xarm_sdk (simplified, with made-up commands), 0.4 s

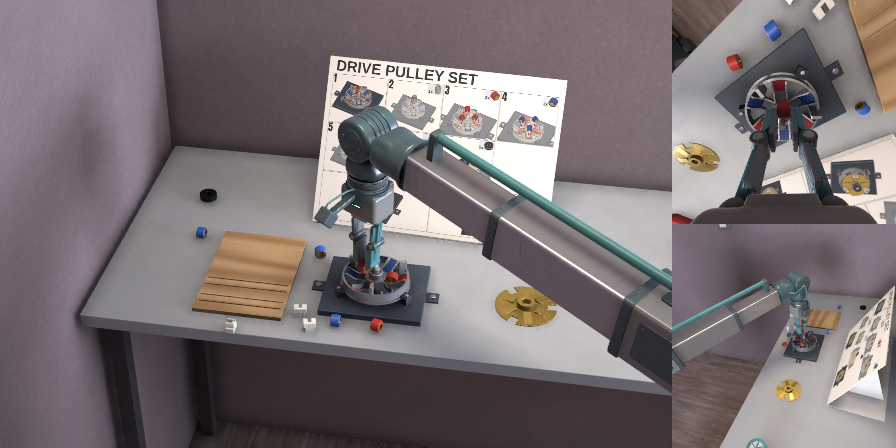R 709 -460 90, 0 0 -100, 86 -51 0, 14. Base. Camera 457 972 1185, 17 -80 -58, -98 -20 0
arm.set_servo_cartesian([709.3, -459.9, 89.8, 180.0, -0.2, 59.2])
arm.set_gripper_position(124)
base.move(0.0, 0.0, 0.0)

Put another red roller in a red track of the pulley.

arm.set_servo_cartesian([706.9, -455.8, 84.3, 180.0, -0.2, 61.6])
arm.set_gripper_position(0)
base.move(-0.1, 0.0, 0.0)
